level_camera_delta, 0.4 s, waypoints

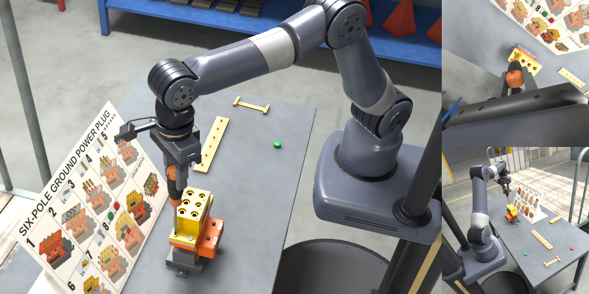R -55 768 746, 1 100 0, -56 0 83, 31. Base. Camera 1893, 3 68 74, 100 -4 0

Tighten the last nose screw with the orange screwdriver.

R498503497500614500490 B500500500
